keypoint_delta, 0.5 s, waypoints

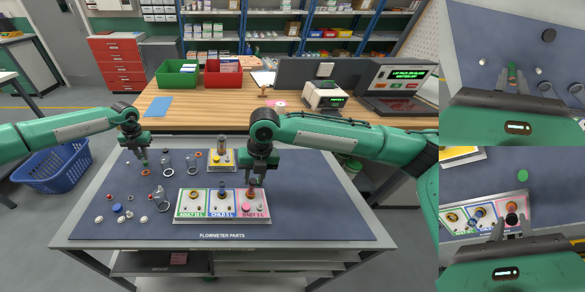R 110 452 347, 0 100 -5, 100 0 -1, 34. L -324 517 521, 0 100 0, 100 0 -1, 20. Base. Head 0 41. Camera 578, 0 66 75, 100 0 0

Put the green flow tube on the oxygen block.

R503483505493500500508500500 L500466499495500500505500500 B500500500
